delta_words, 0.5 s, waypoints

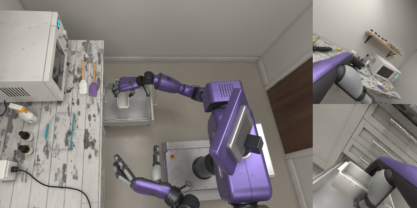R -113 1794 827, -26 97 -3, -96 -26 -10, 99, tips 26 10 218, 37 136 219, 7 136 220, -22 138 213, -48 143 191. L 24 1088 180, -28 32 90, 96 5 28, 168, tips 26 18 216, 37 -182 218, 7 -183 219, -22 -184 213, -49 -181 180. Camera 2274, 10 92 38, 99 -11 0

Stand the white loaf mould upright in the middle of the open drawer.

R left 15 down 182 near 2 tipaway 0 close 15t500525499i500489499m500492499r500498500l500500500 L right 0 tipaway 0
